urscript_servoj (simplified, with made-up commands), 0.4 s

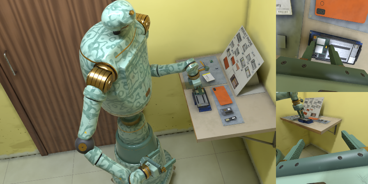R joints -14 38 -8 78 -61 77 -158, 323 -270 912, 46 88 -7, 87 -43 24, 110. L joints -4 -4 7 112 137 110 -18, 358 288 869, 23 11 -97, 45 -89 0, 42. Torso joints 459. Base. Camera 741 -1170 2285, -36 64 -68, 92 37 -14
right: servoj([-0.2488, 0.6683, -0.1478, 1.3672, -1.0697, 1.3423, -2.7655])
right: rq_move(0)
left: servoj([-0.0766, -0.0695, 0.1284, 1.9501, 2.3928, 1.9140, -0.3123])
left: rq_move(158)
set_torso([0.459])
set_base([0.000, 0.000, 0.0000])

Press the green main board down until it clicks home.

left: servoj([-0.0747, -0.0642, 0.1293, 1.9565, 2.3908, 1.9278, -0.3193])
left: rq_move(237)
